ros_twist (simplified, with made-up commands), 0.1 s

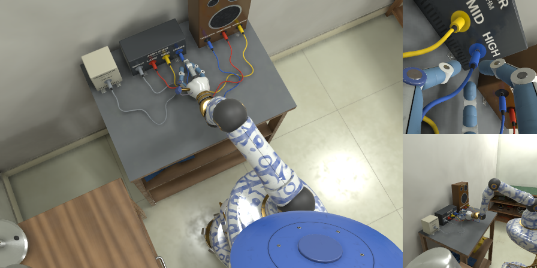R 692 118 45, 98 7 -20, 16 -86 49, 27, tips 0 -22 147, 18 11 147, -18 11 147. Base. Camera -1 332 1570, 27 -11 -96, -36 -93 0

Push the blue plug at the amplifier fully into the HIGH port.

twist: {linear: {x: 0.009, y: -0.002, z: -0.003}, angular: {x: 0.00, y: 0.00, z: 0.00}}
gripper: {position: 0.015}
thumb: {thumb_x: 0.000, thumb_y: 0.000, thumb_z: 0.000}
index: {index_x: 0.000, index_y: 0.000, index_z: 0.000}
middle: {middle_x: 0.000, middle_y: 0.000, middle_z: 0.000}
cmd_vel: {linear: {x: 0.000, y: 0.000}, angular: {z: 0.00}}
